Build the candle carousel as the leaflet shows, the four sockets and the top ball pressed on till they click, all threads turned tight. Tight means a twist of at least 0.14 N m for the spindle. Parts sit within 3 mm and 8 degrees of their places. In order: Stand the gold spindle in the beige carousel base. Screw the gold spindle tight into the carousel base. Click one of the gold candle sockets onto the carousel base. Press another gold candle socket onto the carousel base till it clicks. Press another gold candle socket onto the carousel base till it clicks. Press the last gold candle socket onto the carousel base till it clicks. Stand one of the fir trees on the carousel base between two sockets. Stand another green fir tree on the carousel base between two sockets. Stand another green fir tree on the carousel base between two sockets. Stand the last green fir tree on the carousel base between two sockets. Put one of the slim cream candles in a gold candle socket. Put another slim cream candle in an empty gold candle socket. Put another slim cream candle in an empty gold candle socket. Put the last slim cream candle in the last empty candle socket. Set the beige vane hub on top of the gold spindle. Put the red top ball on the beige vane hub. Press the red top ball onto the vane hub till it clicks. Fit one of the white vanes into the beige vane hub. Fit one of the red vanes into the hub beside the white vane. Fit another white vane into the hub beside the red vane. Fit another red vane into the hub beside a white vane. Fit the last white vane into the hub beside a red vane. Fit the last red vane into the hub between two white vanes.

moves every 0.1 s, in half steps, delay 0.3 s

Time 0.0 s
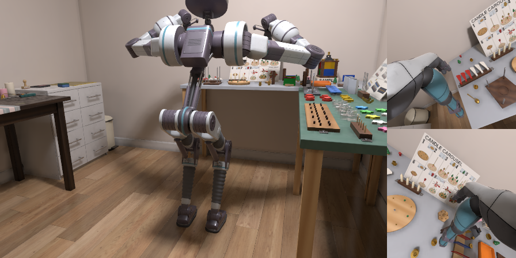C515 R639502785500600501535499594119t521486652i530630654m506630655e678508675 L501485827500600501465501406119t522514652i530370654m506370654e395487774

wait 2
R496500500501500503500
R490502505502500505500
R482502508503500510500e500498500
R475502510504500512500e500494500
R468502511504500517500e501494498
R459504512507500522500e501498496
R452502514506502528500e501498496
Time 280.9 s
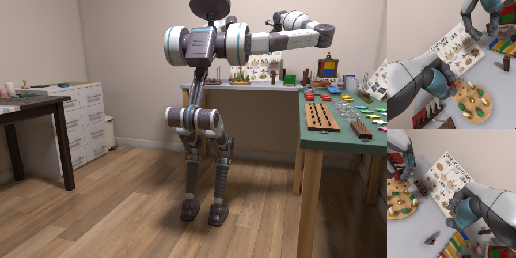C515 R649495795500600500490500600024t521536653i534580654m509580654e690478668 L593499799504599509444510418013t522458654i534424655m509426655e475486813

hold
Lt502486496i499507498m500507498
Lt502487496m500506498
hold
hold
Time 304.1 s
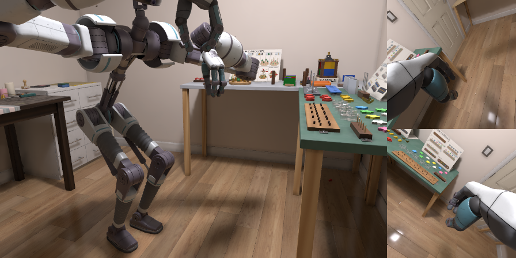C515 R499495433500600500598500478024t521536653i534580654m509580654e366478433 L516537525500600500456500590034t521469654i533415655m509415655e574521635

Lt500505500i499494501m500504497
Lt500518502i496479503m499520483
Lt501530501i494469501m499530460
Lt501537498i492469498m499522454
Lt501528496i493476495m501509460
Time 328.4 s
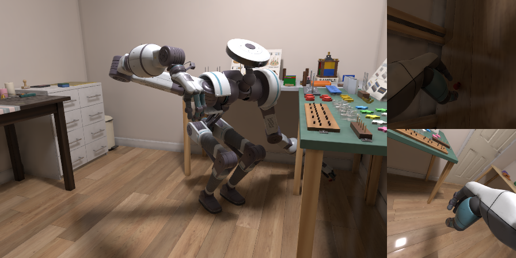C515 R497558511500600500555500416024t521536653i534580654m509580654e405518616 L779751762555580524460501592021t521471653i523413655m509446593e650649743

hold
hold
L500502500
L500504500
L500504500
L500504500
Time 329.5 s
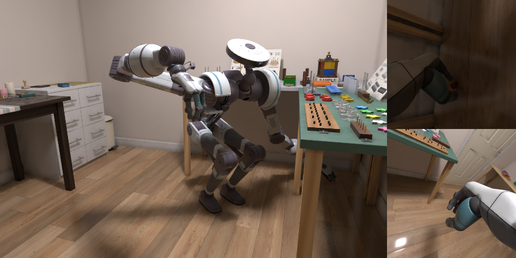C515 R497558511500600500555500416024t521536653i534580654m509580654e405518616 L780753762555580524460500591021t521471653i523413655m509446593e654649741

L500502500
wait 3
L500500500t500499500i500503499
Lt500495500i501506500
hold
Lt500496500i500504500
Lt500497500i500506500
Lt500497500
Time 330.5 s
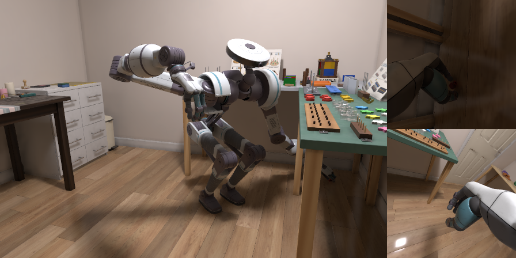C515 R497558511500600500555500416024t521536653i534580654m509580654e405518616 L780754762555580524459500591019t521470653i523415655m509446593e654649740

Lt500497500i501506500
Lt500496500i501507499
Lt500496500i501507499
Lt500496500i501506500
Lt500499499i501503499
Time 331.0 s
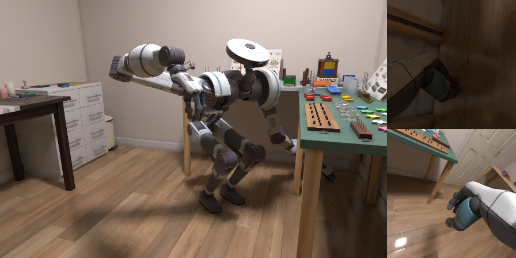C515 R496558511500600500555500416024t521536653i534580654m509580654e405518616 L780754762555580524460500591010t522464653i523421655m509446593e654649740

Lt500495499i501506498m500500498
Lt501491497i502510496m500501496
Lt501490498i502511497
Lt501490497m500500496
Lm500500496
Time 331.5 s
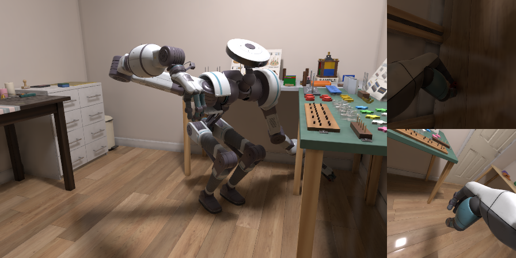C515 R496558511500600500555500416024t521536653i534580654m509580654e405518616 L780754762555580524460501591006t522462653i524425655m509446593e654649740

Lm500500496
Lt501491498m500500496
hold
Lm500500496
hold
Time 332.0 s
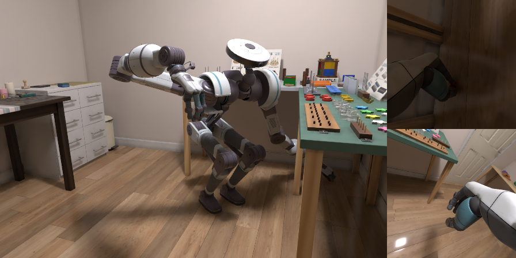C515 R496558511500600500555500416024t521536653i534580654m509580654e405518616 L780754762555580524459501591004t522461653i524425655m509446586e654649740

Li501511497m500499497
hold
hold
L500498500m500499498
L498492499
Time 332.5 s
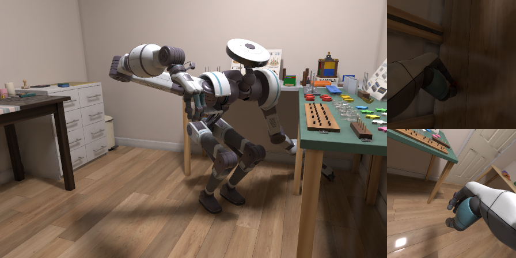C515 R496558511500600500555500416024t521536653i534580654m509580654e405518616 L780754762555580524459501591005t522461653i524426655m509446581e654649740

L497484497t501492498i501508497
L494478498t501495499i501505499
L493476497t501496499i501504499m500500502
L493476497m500500503
L495482496
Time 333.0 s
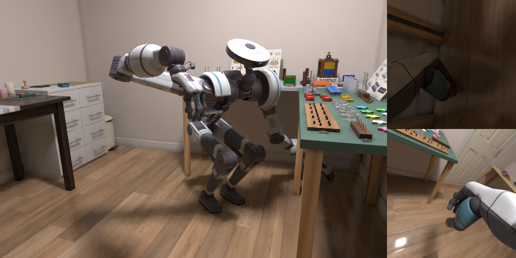C515 R497558511500600500555500416024t521536653i534580654m509580654e405518616 L779752762555580524459500591006t522461653i524426655m509444578e652649742

L496488499m500501502
L498494499
hold
hold
hold
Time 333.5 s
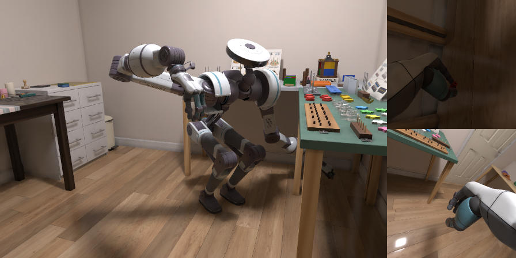C515 R496558511500600500555500416024t521536653i534580654m509580654e405518616 L778747761555580524459500591006t522462653i524426655m509445581e646649745

L496496505
L491490514
L485484522500498500500
L483480528501496498500
L478478535501494498500
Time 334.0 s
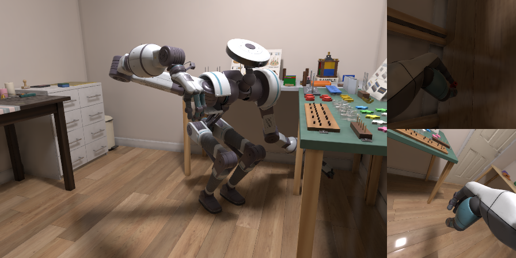C515 R497558511500600500555500416024t521536653i534580654m509580654e405518616 L777747762555580524459500591006t522462653i524426655m509445582e645649746

L474476539500494500500
L474474541500496500500e466484532
L473472543501496498500
L473472543501494498500
L473472543500494500500
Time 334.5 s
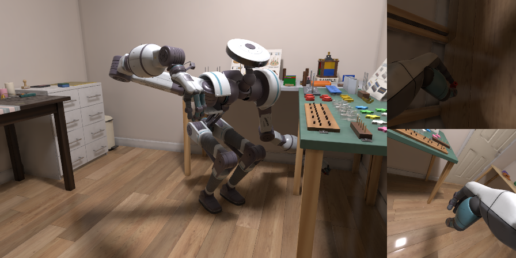C515 R497558511500600500555500416024t521536653i534580654m509580654e405518616 L772741770554580527456500590006t522462653i524426655m509445582e638647751

L473472543500494500500
L474474541501494498500
L476478536
L479480533501496498500
L486484527
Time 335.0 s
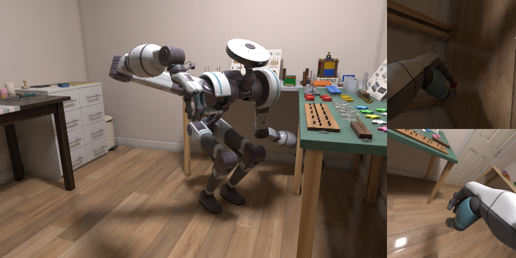C515 R497558511500600500555500416024t521536653i534580654m509580654e405518616 L765734781553579530451500587006t522462653i524426655m509445582e629643759

L488488519500498500500
L494494510500498500500
hold
hold
hold
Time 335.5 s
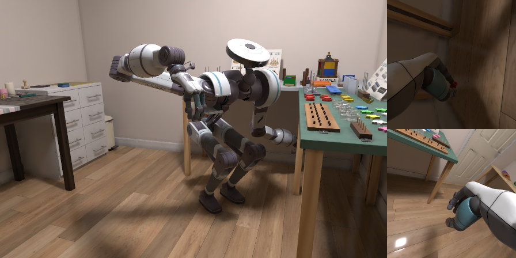C515 R497558511500600500555500416024t521536653i534580654m509580654e405518616 L760730788553579531449500586006t522462653i524426655m509445582e624641762

hold
B500499501
B500496502
B499494503
B498491503
B498489505
B498486506
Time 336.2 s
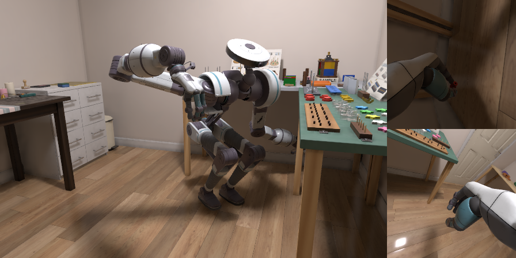C515 R497558510500600500555500417024t521536653i534580654m509580654e405518615 L759730789553579532448500586006t522462653i524426655m509445582e623641762

B498484508
B497482508
B497480509
B497478510
B496475512
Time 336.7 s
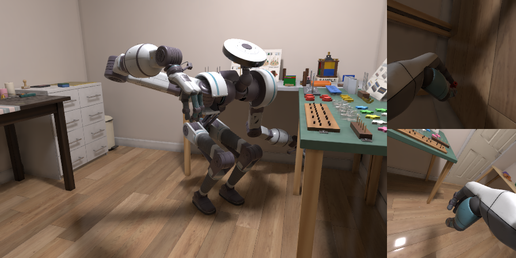C515 R494558507500600500557500418024t521536653i534580654m509580654e401518610 L751730791552579533447500585006t522462653i524426655m509445582e616641761

B496473513
B496471514
B496469514
B495467515
B495466516
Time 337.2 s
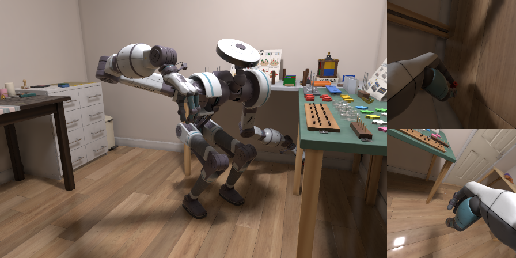C515 R490558501500600500560500420024t521536653i534580654m509580654e393518601 L735730795551579535443500582006t522462653i524426655m509445582e602641760

B495465516
B495463517
B494462518
B494461519
B494460518
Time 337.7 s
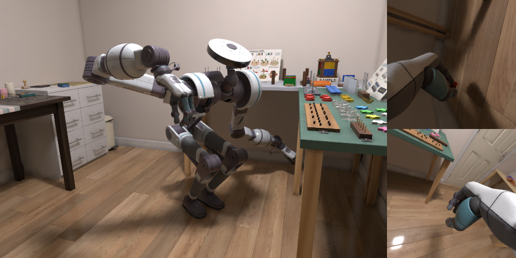C515 R484558492500600500565500424024t521536653i534580654m509580654e382518586 L713730799549579538439500579006t522462653i524426655m509445582e582641757

B494459519
B494458519
B494457520
B494457520
Lt502495499m500500501 B494457520
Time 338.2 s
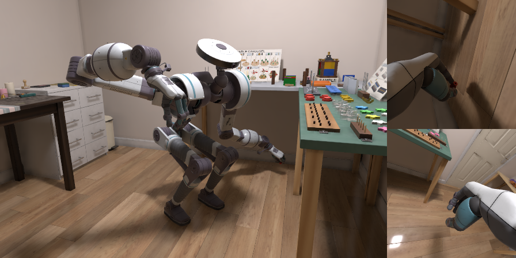C515 R478558481500600500570500428024t521536653i534580654m509580654e371518569 L686730803546579541434500575006t522462653i524426655m509445582e559641752

B494457520
B494457520
B494457520
B494458519
B494459519
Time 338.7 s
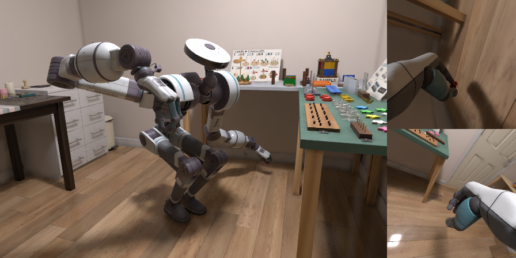C515 R473558468500600500574500433024t521536653i534580654m509580654e359518548 L657730804543579544429500570006t523462653i524426655m509445583e534641744

B495459519
B495459519
B495460518
B494462518
B494463517
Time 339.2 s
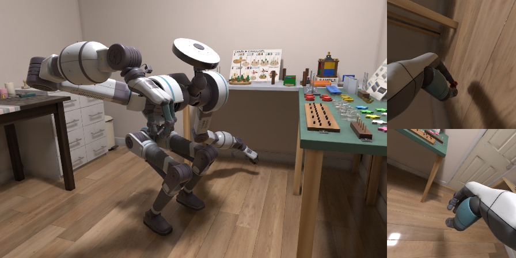C515 R469558456500600500579500439024t521536653i534580654m509580654e349518528 L629730803540579547424500565006t523462653i524426655m509445583e510641735

B495465517
B495466516
B495468515
B495469514
B496471513
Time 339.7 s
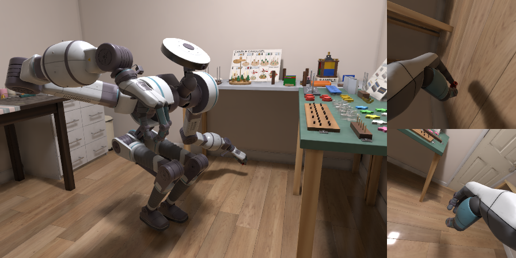C515 R465558444500600500583500444024t521536653i534580654m509580654e342518509 L604730802537579549420500560006t523462653i524426655m509445583e489641726

B496473513
B497475512
B497477511
Lt499495499 B497479509
B497482508
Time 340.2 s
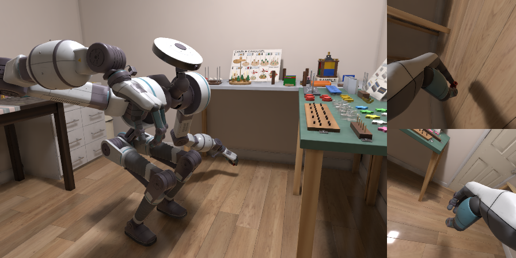C515 R463558435500600500585500448024t521536653i534580654m509580654e337518493 L584730799535579551417500556006t523462653i524426655m509445583e473641717

B497484507
B498487507
B498489505
B499491504
B499494503
